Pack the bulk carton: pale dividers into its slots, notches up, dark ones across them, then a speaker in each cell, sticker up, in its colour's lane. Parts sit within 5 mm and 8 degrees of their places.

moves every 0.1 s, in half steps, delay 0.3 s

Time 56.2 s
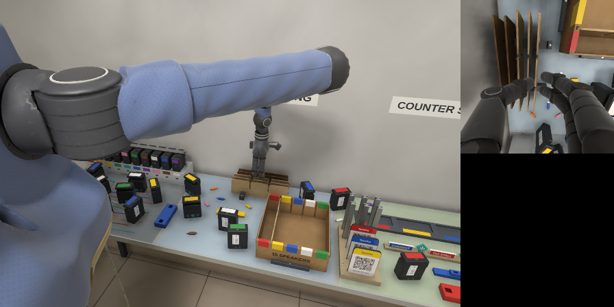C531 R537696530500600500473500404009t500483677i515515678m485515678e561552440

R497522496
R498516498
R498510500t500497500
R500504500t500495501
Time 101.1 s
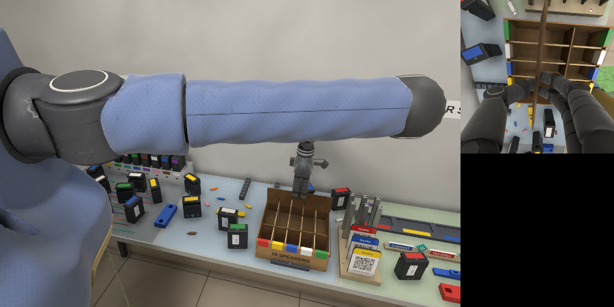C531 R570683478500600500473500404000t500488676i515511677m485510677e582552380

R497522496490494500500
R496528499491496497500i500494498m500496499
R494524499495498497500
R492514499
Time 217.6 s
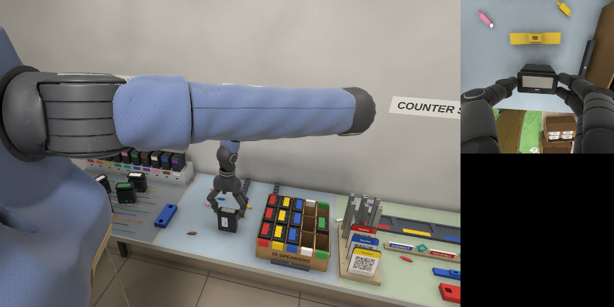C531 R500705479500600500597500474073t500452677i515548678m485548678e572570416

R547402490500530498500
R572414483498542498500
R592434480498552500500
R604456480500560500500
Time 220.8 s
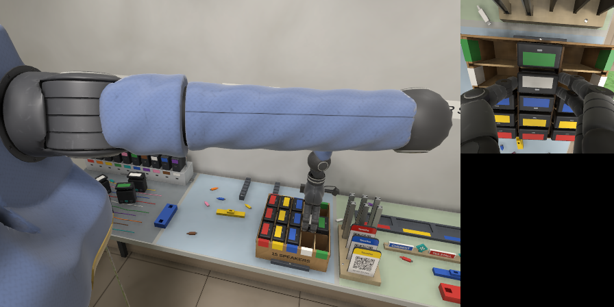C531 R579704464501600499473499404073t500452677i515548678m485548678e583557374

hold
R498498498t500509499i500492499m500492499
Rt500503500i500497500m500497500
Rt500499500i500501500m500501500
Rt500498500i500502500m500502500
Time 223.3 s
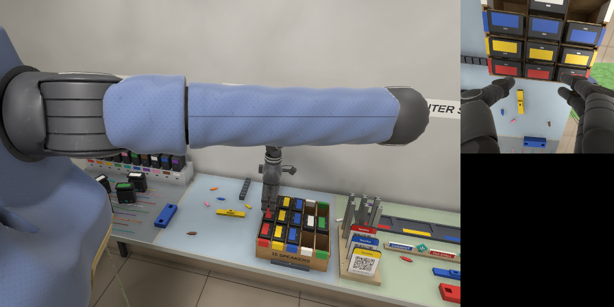C531 R535689477501600500479500402086t500445677i515554678m485554678e580561392

R380498533500496500500
R380498533500496500500
R378498535500494500500e454526599
R378498533500494500500e448522600
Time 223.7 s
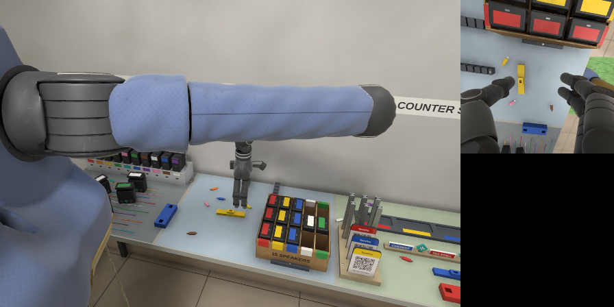C531 R509689485500600500482500402086t500445677i515554678m485554678e574568412

R378496533e444524597
R380498533500496502500e437524594
R380498533500494502500
R380498533500494500500
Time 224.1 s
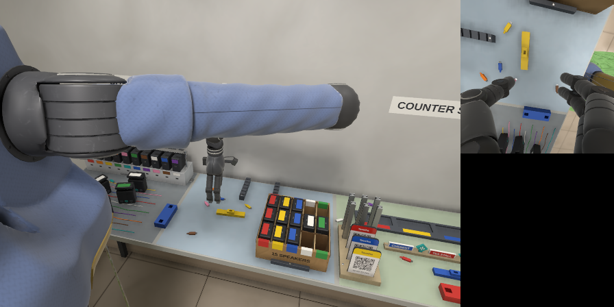C531 R483689494501600500486500401086t500445677i515554678m485554678e562573435

R380498533500496500500
R380496533500496500500e417496594
R384496532500496500500e412452601
R384496530500496502500e399420605
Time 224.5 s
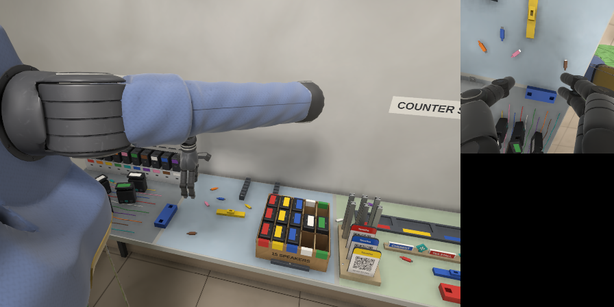C531 R460689501500600500489500401086t500445677i515554678m485554678e550577451

R385498530500496500500e397422595
R386498532500494500500e398464577
R384498532500494502500e399496562
R382498533500496502500
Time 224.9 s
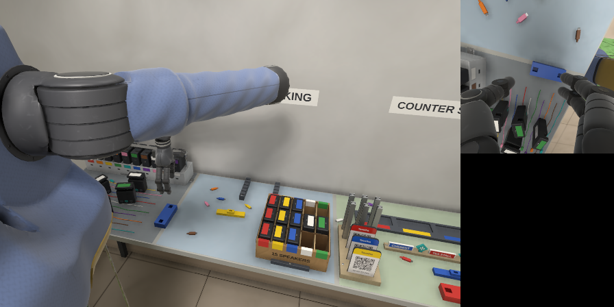C531 R431689510501600500492500400086t500445677i515554678m485554678e522565480

R382496533500496500500
R382498533502496500500
R385498530502496502500
R409498524502496502500
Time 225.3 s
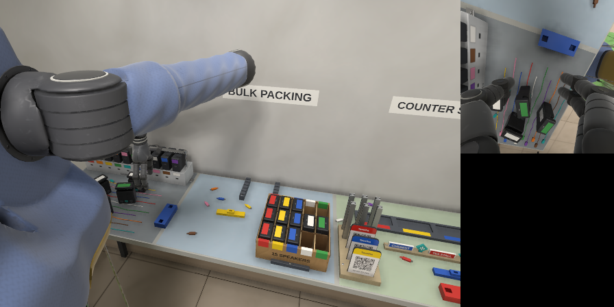C531 R406689518500600499496499400086t500445677i515554678m485554678e498565493

R436496517
R467496508e467496510
R488498500e487494504
Re498500500
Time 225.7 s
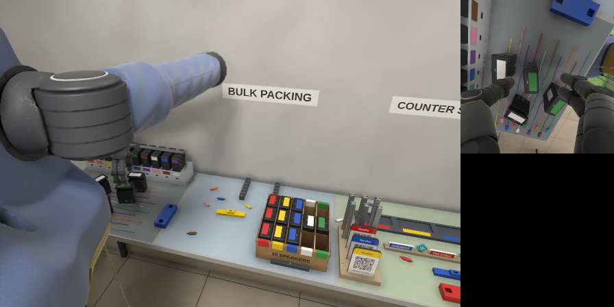C531 R385690524500600499499499400086t500445677i515554678m485554678e483567498

hold
R498498498500498500500t500503500i500497500m500498500
R497516505500494500500t500511500i500489500m500489500
R496536513500490500500t500512500i500488500m500488500
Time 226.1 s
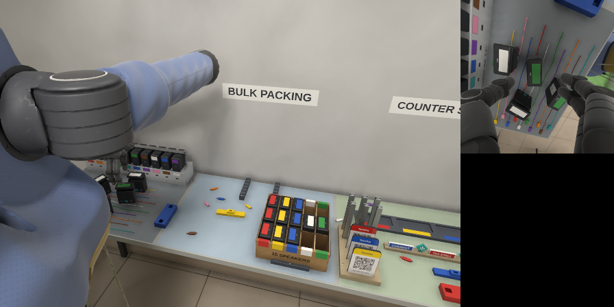C531 R381690525500600500499500400086t500445677i515554678m485554678e478566500

R496552511500492500500t500512500i500488500m500488500
R497558505500494500500t500502500i500499500m500499500
R498552500t500504500i500497500m500497500
R500536500t500505500i500495500m500495500
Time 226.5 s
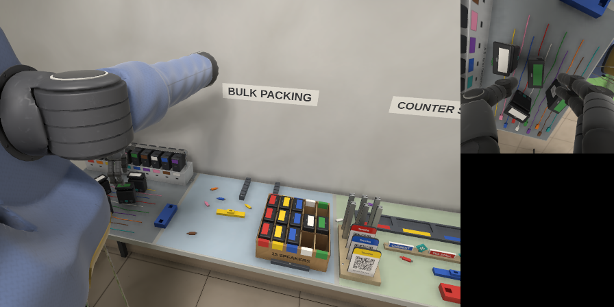C531 R381695527500600500504500400067t500455677i515544678m485544678e476570500

R499518496t500505500i500495500m500495500
Rt500504500i500495500m500495500
Rt500504499m500497499
Rt500501500m500498500
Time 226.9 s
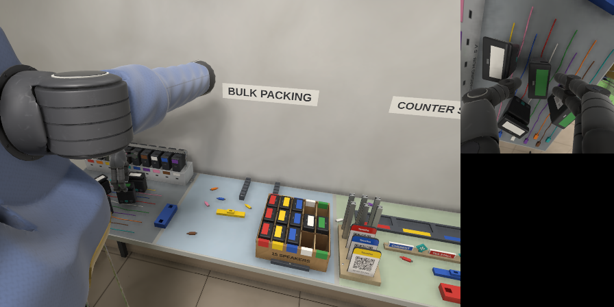C531 R381706528500600499506499400056t500461677i515539678m485539678e475576499

Rt500502500i500498500m500497500
Rt500504500i500495500m500495500
Ri500495500m500495500
R498498498t500505500i500495500m500495500
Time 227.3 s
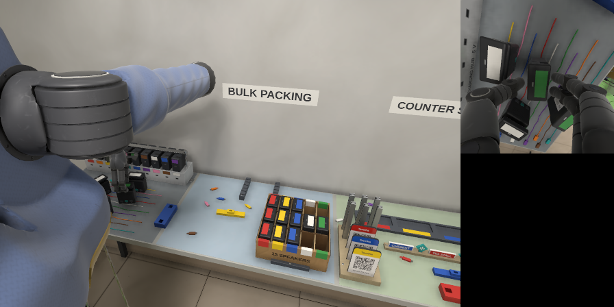C531 R381706528500600500506500400049t500464676i515536678m485536678e475576499

Rt500504500i500495500m500495500
Rt500504500i500495500m500499500
Rt500503499i500498499m500498499
Rt500507498i500495498m500494498
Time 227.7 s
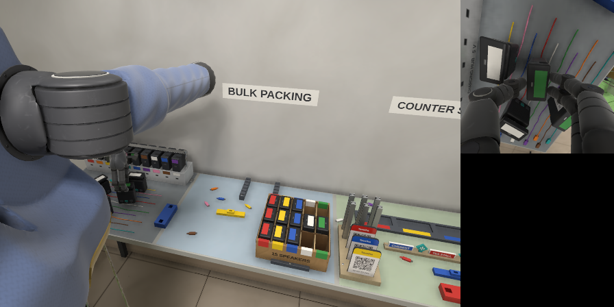C531 R381706528500600500506500400040t500468676i515531678m485531678e475576499

R498496498t500511496i500491497m500490497
R500478498t500511497m500491498
R502452498t500511497i500491498m500491498
R513420494500504500500
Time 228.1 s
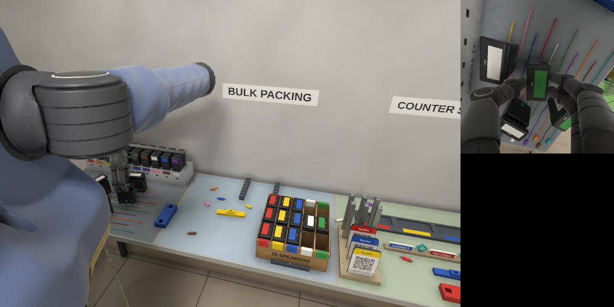C531 R381706528500600500506500400038t500470676i515530678m485530678e475576499

R528396485500508500500
R554394474500514500500
R581410462500522498500e589444476
R602438456498528498500e596432469
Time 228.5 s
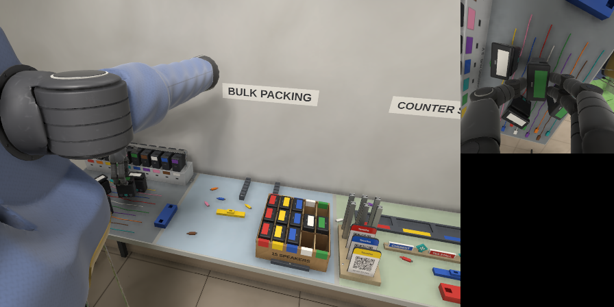C531 R384690527500600500503500400037t500470676i515530678m485530678e481567499

R613462450498530498500e603440460
R617482447498532498500e611474448
R619494447498532500500e615498437
R619496449498532500500e616500429
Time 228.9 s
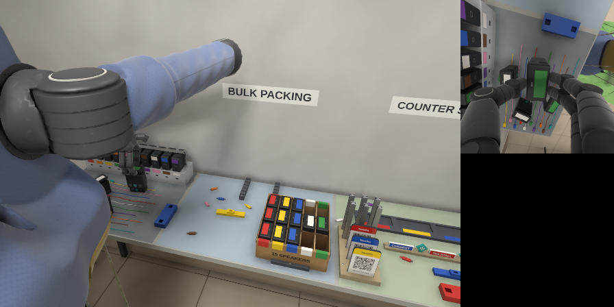C531 R405676518500600501484501401037t500470676i515530678m485530678e503554492

R619496449498532498500e611502424
R619498447498532498500e609502416
R617496447500532498500e608500408
R617496447500532498500e601496403
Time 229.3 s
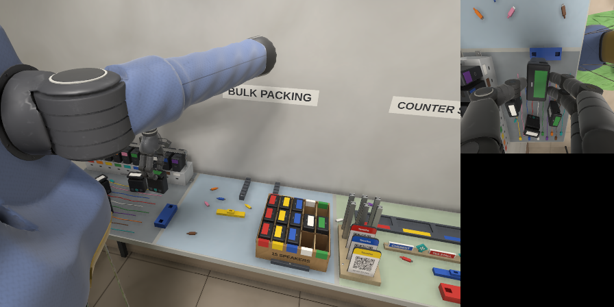C531 R428676508499600501463500407037t500470676i515530678m485530678e522553481

R617496447498532498500e598498396
R617496449498532498500e594500388
R617498449500532498500e589502381
R617496449500532500500e580500374
